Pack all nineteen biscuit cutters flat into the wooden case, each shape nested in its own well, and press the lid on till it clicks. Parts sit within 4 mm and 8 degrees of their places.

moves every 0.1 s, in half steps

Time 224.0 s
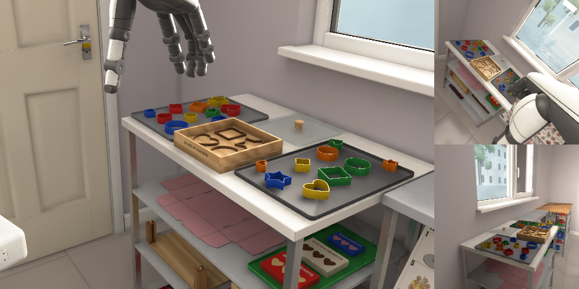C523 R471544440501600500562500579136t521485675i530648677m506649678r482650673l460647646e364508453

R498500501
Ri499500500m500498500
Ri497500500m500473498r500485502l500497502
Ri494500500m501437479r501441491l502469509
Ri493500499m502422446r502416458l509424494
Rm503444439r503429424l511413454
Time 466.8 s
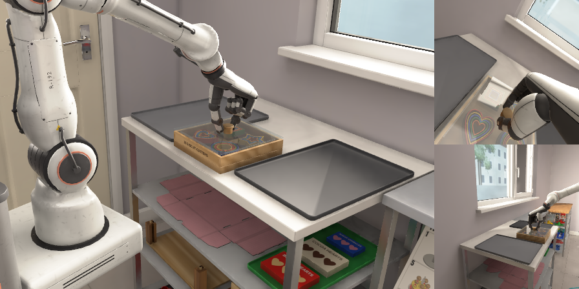C523 R507612560494600507580500559009t522545676i522587677m509564589r485561579l469560572e413513469

R500506500
R499506498
R499504498502500499500t501515496
R499504498
hold
hold
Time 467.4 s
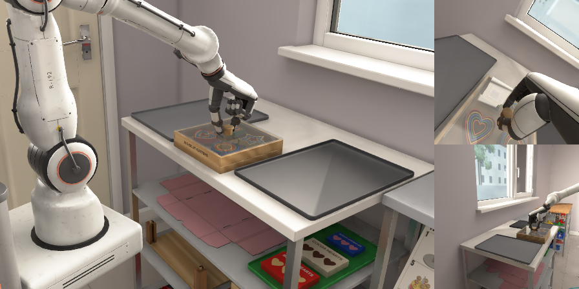C523 R507613560494600508580500559009t522545676i522587677m509564589r485561579l469560572e413513470

R500506500
R498510501
R498514501
R499518498
R499520498
R500520500
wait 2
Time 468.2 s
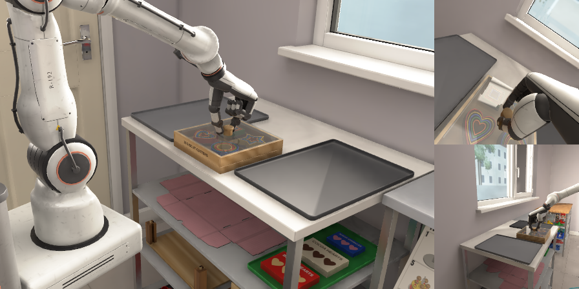C523 R507613560494600508581500559009t522545676i522587677m509564589r485561579l469560572e414513470

R498516501i502486496
R498510501
R498504501
R500500500
R500496500
R500494500t501513496i502487496
R500492500i502488497
hold
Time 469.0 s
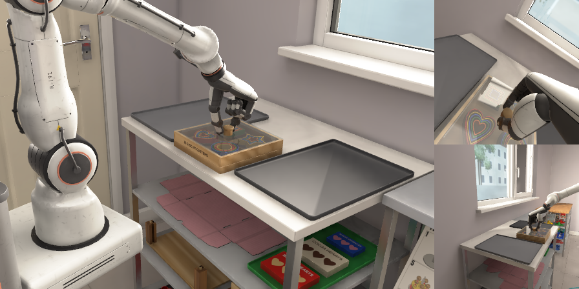C523 R507613560494600508580500559009t522545676i522587677m509564588r485561579l469560572e413513470

Rt501512497
Ri502489497
R500494500t501508498i501492498
R500498500t500503499i500497499
R499500498t500500499i500501500
Rt500499500i500502500
Rt500499500i500502500
Rt500498500i499503500
Rt500494500i499506500m500499502r500499502l500499502
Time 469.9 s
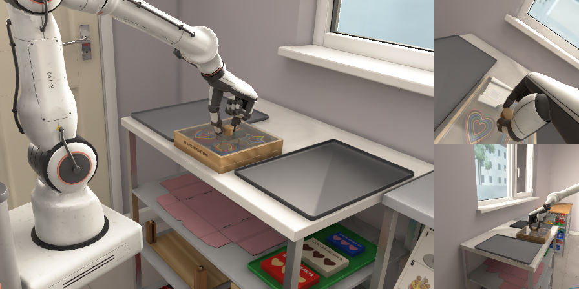C523 R507613560494600508580500559014t521542676i522590678m509564589r485561579l468560572e413513469

Rt500489500i499512500m500500503r501496504l500500504
Rt500491500i500509500m500500508r500497509l501498505
R500492500m500496509r500499506l502497508
R500482500m500498511r500500504l501498505
R500464500t500500501m500500504r500500503
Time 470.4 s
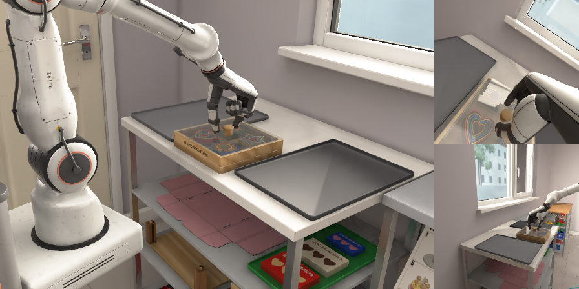C523 R507610561494600508580500559027t521532676i522601678m509560601r486557588l469557581e413513469

R497448497m500500503r500500503l500500502
R489430490m500500503r500500503l500500502
R480422480m500500503r500500503
R468420467m500501503r500500503l501499502
R460426459m500501502l501499501
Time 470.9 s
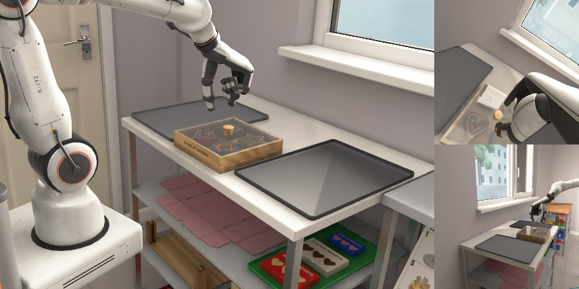C523 R502591555495599509581499559028t521532677i522601678m509561604r486557593l469556584e404514462

R458440457l501499501
R463458462
R477476477
hold
hold
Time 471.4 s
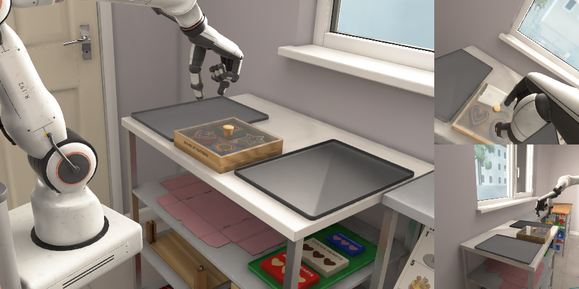C523 R495583549495600509580499559028t521532677i522601678m509561605r486557593l470556584e395518455

hold
hold
hold
hold
hold
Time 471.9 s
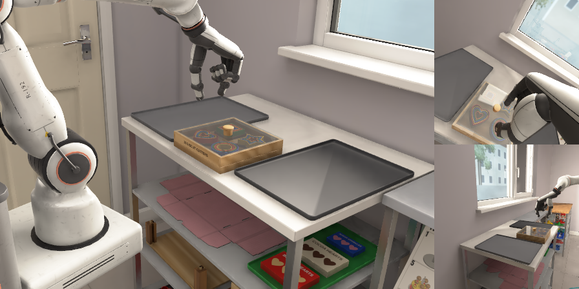C523 R495583549494600508580500560028t521532677i522601678m509561605r486557593l470556584e395517455

hold
hold
hold
hold
hold
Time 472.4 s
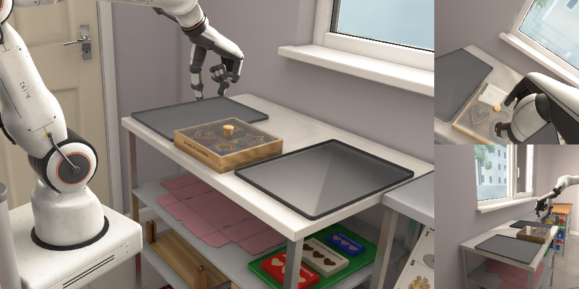C523 R495583549494600508580500560028t521532677i522601678m509561605r486557593l470556584e395517455

done
